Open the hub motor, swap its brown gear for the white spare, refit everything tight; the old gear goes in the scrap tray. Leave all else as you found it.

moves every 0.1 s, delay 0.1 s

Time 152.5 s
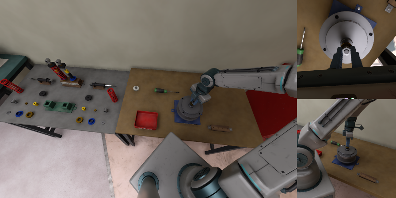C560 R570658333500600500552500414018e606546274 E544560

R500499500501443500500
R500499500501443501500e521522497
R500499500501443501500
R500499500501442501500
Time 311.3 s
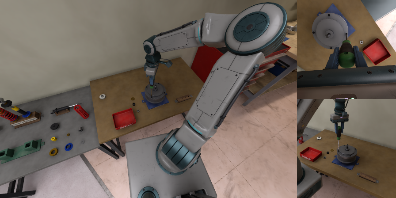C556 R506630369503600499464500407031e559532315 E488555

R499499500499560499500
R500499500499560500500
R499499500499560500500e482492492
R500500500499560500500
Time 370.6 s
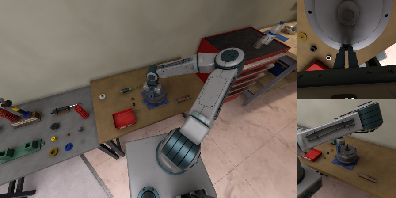C556 R505671369500600500599500483007e581575342 E488555

R501498500500482500500
hold
hold
hold
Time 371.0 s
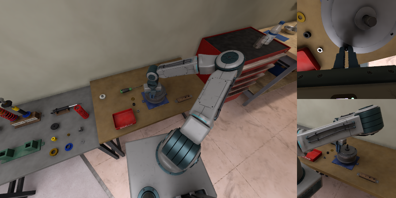C556 R506671369500600499599500515007e582577342 E488555

hold
R501498500501501500510
R501498500501500500507
R502499500500500500500
hold
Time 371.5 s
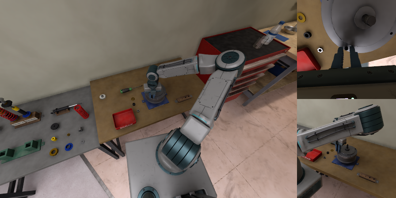C556 R506671369500600500599500515014e582577342 E488555

R499501500500510500500
R498502500500527499500e496496501
R498502500499539499500
R498501500499544500500e494492500
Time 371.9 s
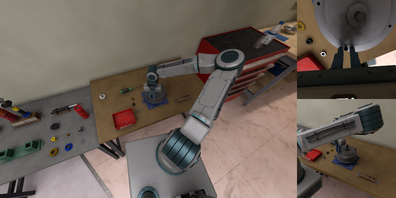C556 R505671369500600500600500491014e581576342 E488555

R499499500500545500500
R499499500500545500500e494490499
R499500501500535499500
R499500501500518500500
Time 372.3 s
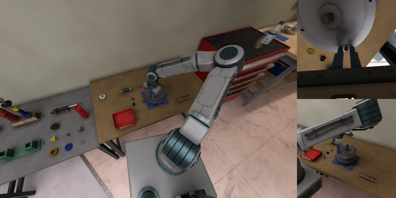C556 R505671369500600500575500434014e578572342 E488555

hold
hold
hold
R500500500499500500486
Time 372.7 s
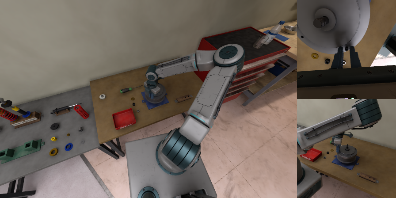C556 R505671370500600500569500427014e577571342 E488555

hold
R500500500500500500500
hold
R500500500500490500500
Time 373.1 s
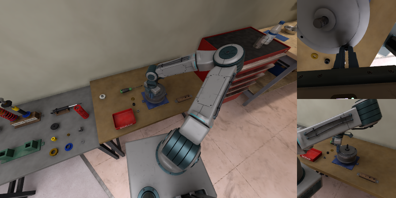C556 R505671369500600500569500427007e577571342 E488555

R501500499500473500500e505507501
R501499499501461500500
R502499499501456501500e507512500
R502499499501455501500
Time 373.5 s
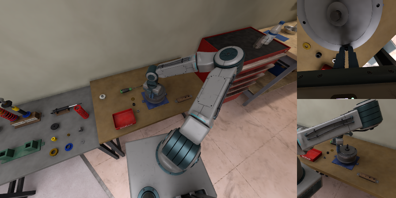C556 R505671369500600500592500460007e579573342 E488555

R502498499500455501500e508511499
R502498500500465500500
R501499500500482500500
hold
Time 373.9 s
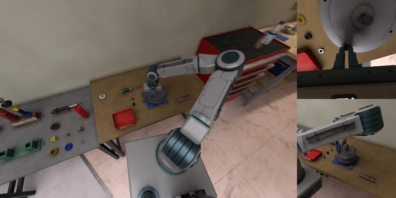C556 R506670369500600500599500514007e582577342 E488555

hold
hold
hold
R501492500500501500500
R504483500500502500500
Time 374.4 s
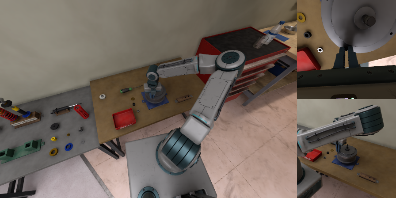C556 R506670369500600500599500515007e582577342 E488555

R515479503500506500500
R529482506500509500500e518490479
R543489509500513500500e527495473
R552496510500515500500e529498470
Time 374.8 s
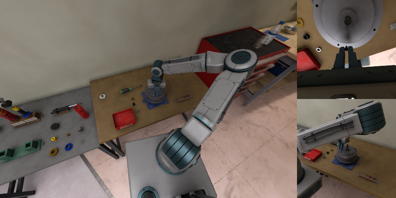C556 R514663371500600500600500505007e586572336 E488555

R556503511500515500500e528501470
R556507511500515499500e525503472
R556512510500516499500e523506475
R555516510500516500500e520509478
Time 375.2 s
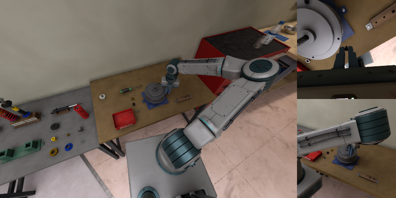C556 R537664375500600500599500483007e598572324 E488555

R553520510500515500500e518512481
R550524510500515499500e516514485
R545528509500515499500e513517491
R537531507500514499500e511519495
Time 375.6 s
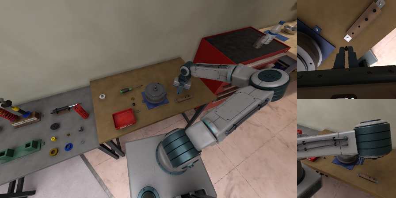C556 R558673380500600499592500462007e606578316 E488555

R526531505501511500500
R516528503501509500500
R507522501500506500500
R502515500500503499500
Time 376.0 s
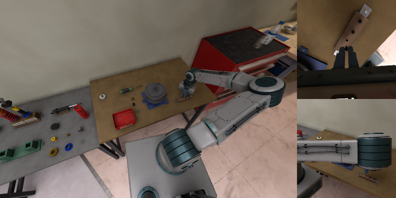C556 R568685381500600500585500448007e609585315 E488555

R500508500
hold
hold
hold
R501502502
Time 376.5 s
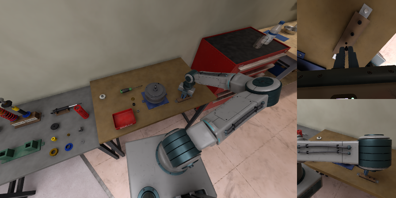C556 R568688381500600500585500447007e609587316 E488555

R502505504
R502506504
R501505501
R500504499
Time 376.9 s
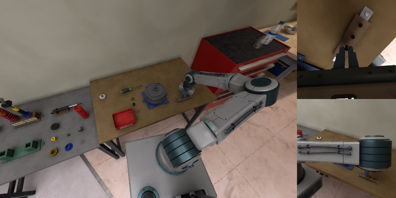C556 R569690383500600500585500447007e609588317 E488555

R499504499
R499503500
R500502500
R500501500
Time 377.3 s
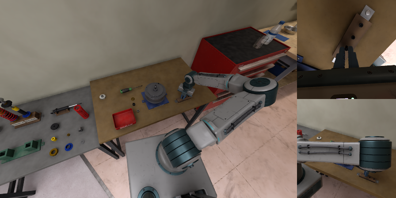C556 R569692382500600500585500447007e609589318 E488555

R500501500
hold
hold
R500501500e502505499
R500503500e502506499
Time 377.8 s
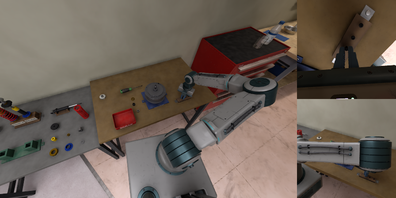C556 R569692382500600500585500447007e609589318 E488555

R500504500
R500504500
hold
hold
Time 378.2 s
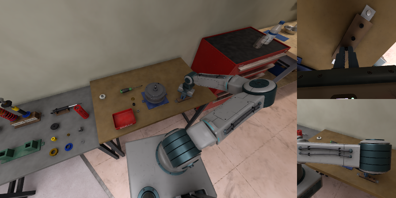C556 R569693382500600500585500447007e609591318 E488555

R500501500500500500515
hold
R500500500
hold
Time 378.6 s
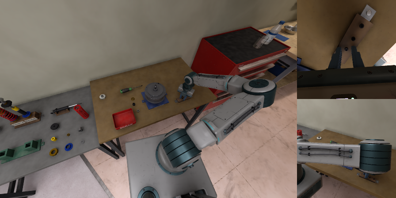C556 R569694382500600500585500447022e609591318 E488555

R500498500500501500500
R500491500500506500500
R498481501500514500500
R492470504499531500500e494478500
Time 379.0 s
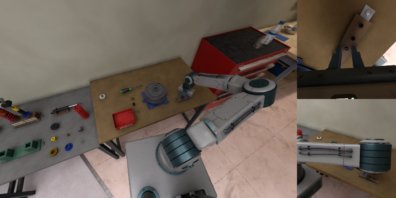C556 R569692382500600500583500444022e609590317 E488555

R485463507499548500500e488471504
R477463511499558500500e483471510
R470466513499561500500e477471516
R464471516499561500500e473472520
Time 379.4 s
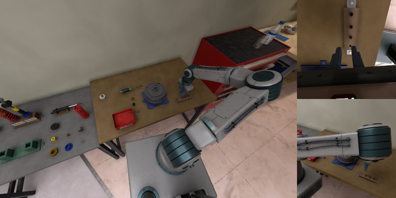C556 R563678385500600500536500407022e605579319 E488555

R461475518499561500500e469475523
R460480518499561500500e466478524
R459484518499561500500e464480524
R458488519499561499500e461483525
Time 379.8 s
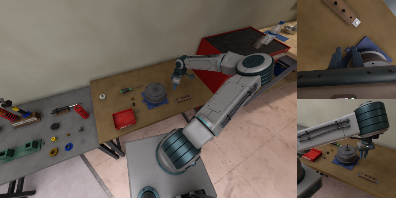C556 R548668392500600500452500412022e592569328 E488555

R456491519500561499500e459486525
R457496519500560500500e459490524
R460502518500558500500e460494523
R468510514499551500500e466500521
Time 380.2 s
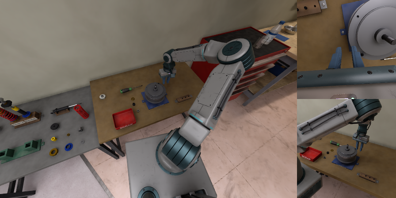C556 R530664400500600500402500480022e575563338 E488555

R477516510500540500500e474504517
R489516505500524500500
R497513501
R500507499500502500500
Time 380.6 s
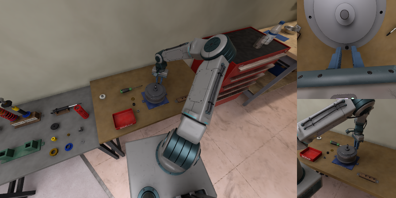C556 R520669404500600500407501536022e564564345 E488555

R501503499
hold
hold
hold
R500500500500500500478
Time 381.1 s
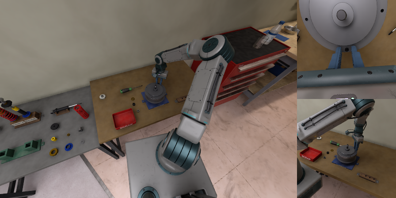C556 R520671404500600500408501538022e564564346 E488555

hold
R501500500500500500500
hold
R500499500
R500493500
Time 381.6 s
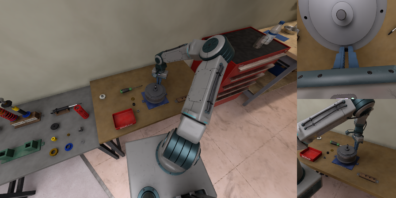C556 R520671404500600500408500538008e564564346 E488555

R502486499
R511484494500501500500
R522487488500503500500
R535493482500504500500
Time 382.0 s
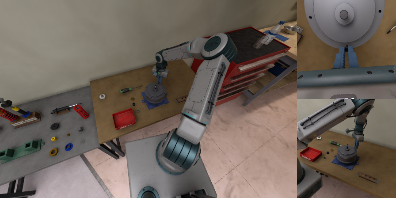C556 R521667403500600500408500539008e565561343 E488555

R545499477500504500500e527488474
R549506474500504500500e530492474
R549511474500505500500e528495475
R547517475499505500500
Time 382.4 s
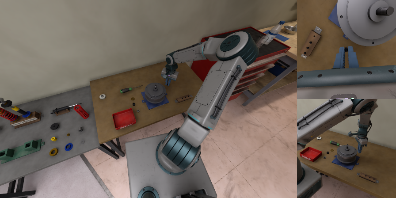C556 R538666394500600500410500544008e575556334 E488555

R545522476500505500500
R540527479500504500500
R532531482500504500500
R521532489500503500500e512516503
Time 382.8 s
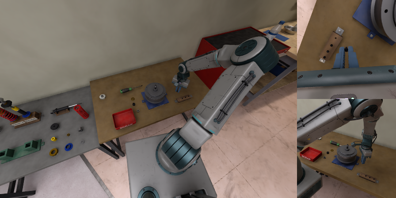C556 R557675385500600500413500550008e584557326 E488555

R512529493500503500500e508516506
R505522497e504513507
R501514499e501508506
R500507500
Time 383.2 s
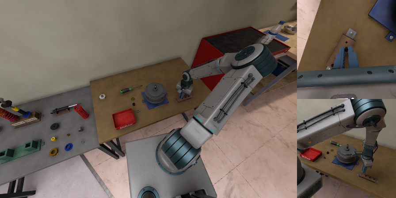C556 R563686381500600500415500553008e587563328 E488555

hold
hold
hold
R498502498
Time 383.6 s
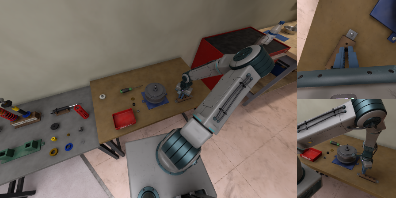C556 R563688381500600500415500553008e588564329 E488555

R496505496
R497506497
R499505499
R501504500
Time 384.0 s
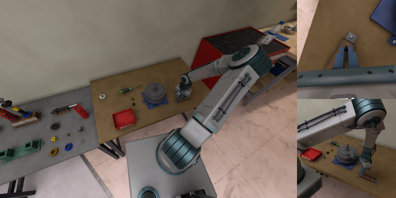C556 R562690380500600500415500553008e587564330 E488555

R501504501
R500504501
R500503500
hold
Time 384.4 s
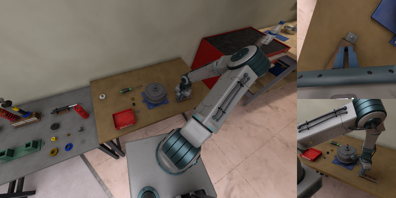C556 R562692381500600500415500553008e587566331 E488555

R500500500
hold
hold
R500502500
R500503499
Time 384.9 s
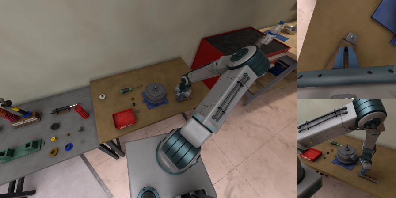C556 R563692381500600500415500553008e587566331 E488555

R500504499
R500504500
hold
hold
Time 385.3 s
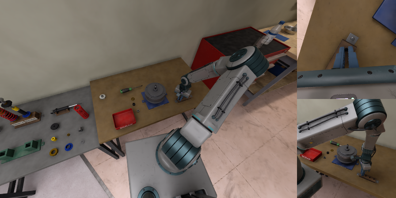C556 R563694380500600500415500553008e587567332 E488555

hold
R499500500500500500540
R500500500500500500540
R500500500500500500540
hold
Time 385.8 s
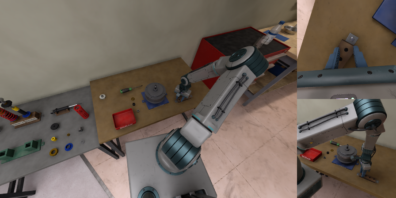C556 R562694380500600500415500553046e587567332 E488555

R500498500
R499491500500498500500
R498481500500495500500e502489490
R494466501500489500500e501482484
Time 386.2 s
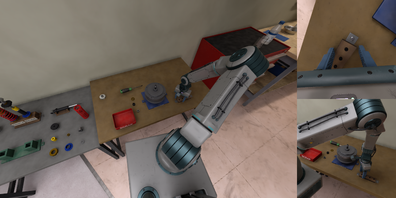C556 R562693380500600500415500553056e587566331 E488555

R488456501500482500500e499477481
R478451503500477500500e495476483
R470452504500476500500e491478488
R463457506500476500500e488482494
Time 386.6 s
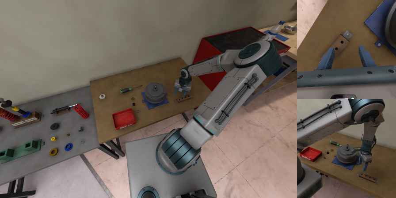C556 R557676381500600500405500532056e586557325 E488555

R457462506500475500500e486486500
R452467506500475500500e485491505
R450471507500476500500
R448477507500476500500
